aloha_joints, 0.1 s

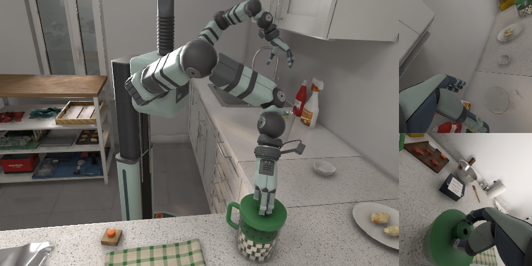R joints 128 29 29 85 78 -6 38, 520 -415 157, 2 0 -100, 6 -100 0, 33, tips 13 18 104, 21 62 105, 5 65 104, -8 36 47. L joints 158 49 55 102 75 -17 -41, 486 292 376, 0 0 -100, -100 0 0, 81, tips 13 10 103, 18 -89 104, 3 -89 105, -11 -90 102. Torso joints 818. Base. Camera 489 -951 604, -25 86 -45, 95 31 6
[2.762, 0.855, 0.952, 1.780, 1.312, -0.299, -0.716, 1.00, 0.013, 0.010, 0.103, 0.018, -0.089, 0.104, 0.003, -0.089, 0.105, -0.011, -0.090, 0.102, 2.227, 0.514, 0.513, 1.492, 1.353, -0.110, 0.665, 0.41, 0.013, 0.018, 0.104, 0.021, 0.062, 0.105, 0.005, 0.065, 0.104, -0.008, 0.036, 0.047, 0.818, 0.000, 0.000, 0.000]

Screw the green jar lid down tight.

[2.763, 0.852, 0.954, 1.780, 1.314, -0.302, -0.714, 1.00, 0.013, 0.010, 0.103, 0.018, -0.089, 0.104, 0.003, -0.089, 0.105, -0.011, -0.090, 0.102, 2.104, 0.405, 0.497, 1.250, 1.467, -0.312, 0.789, 0.23, 0.015, 0.050, 0.092, 0.018, 0.045, 0.101, 0.004, 0.052, 0.101, -0.008, 0.035, 0.048, 0.818, 0.000, 0.000, 0.000]
